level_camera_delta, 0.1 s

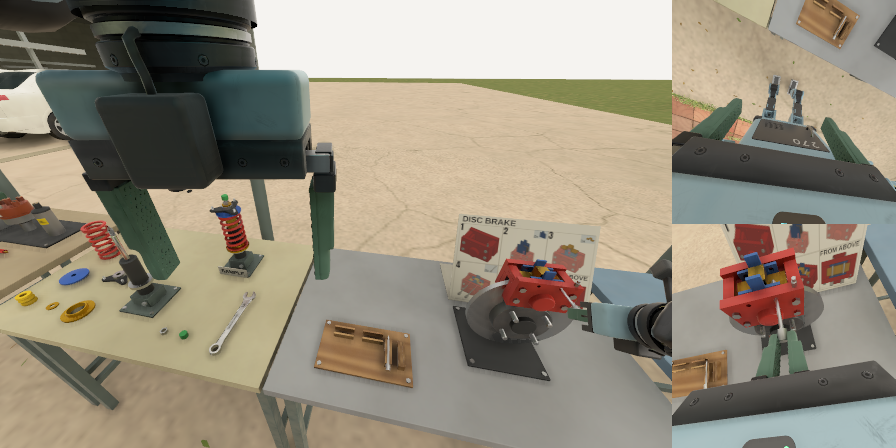R 473 399 299, 13 71 69, 98 0 -19, 11. L -71 121 140, 0 100 0, 100 0 0, 110. Base. Camera 683, 0 54 84, 100 0 0

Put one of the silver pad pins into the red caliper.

R504500520500500500489
